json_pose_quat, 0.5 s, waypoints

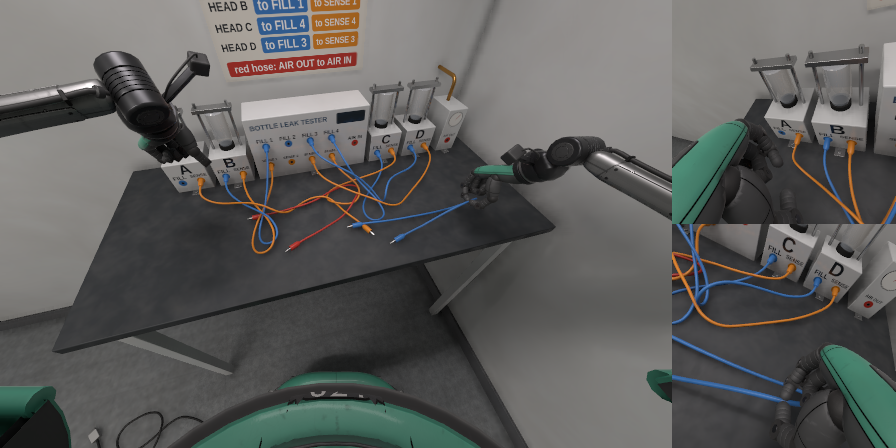R 522 -338 921, -18 20 -96, 97 20 -14, 0, tips 18 38 106, 19 53 108, 6 45 62, -10 44 55, -22 42 50. L 531 298 1047, 22 -15 -96, -58 -82 0, 14, tips 17 -27 106, 17 -67 107, 7 -44 74, -10 -40 66, -21 -39 60. Base. Head 0 47. Camera 109 0 1350, 63 0 -78, 0 -100 0
{"right": {"position": [0.522, -0.338, 0.921], "rotation": [0.133, -0.633, -0.762, -0.020], "gripper": 0.000, "thumb": [0.018, 0.038, 0.106], "index": [0.019, 0.053, 0.108], "middle": [0.006, 0.045, 0.062], "ring": [-0.010, 0.044, 0.055], "little": [-0.022, 0.042, 0.050]}, "left": {"position": [0.531, 0.298, 1.047], "rotation": [0.039, 0.944, -0.300, 0.128], "gripper": 0.014, "thumb": [0.017, -0.027, 0.106], "index": [0.017, -0.067, 0.107], "middle": [0.007, -0.044, 0.074], "ring": [-0.010, -0.040, 0.066], "little": [-0.021, -0.039, 0.060]}, "base": [0.000, 0.000, 0.000], "head": [0.001, 0.821]}

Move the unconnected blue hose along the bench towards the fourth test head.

{"right": {"position": [0.548, -0.376, 0.870], "rotation": [0.089, -0.626, -0.771, -0.069], "thumb": [0.021, 0.061, 0.090], "index": [0.024, 0.032, 0.091], "middle": [0.006, 0.045, 0.063], "ring": [-0.010, 0.043, 0.056], "little": [-0.021, 0.041, 0.051]}, "left": {"middle": [0.007, -0.044, 0.075], "ring": [-0.010, -0.041, 0.066], "little": [-0.022, -0.039, 0.059]}}
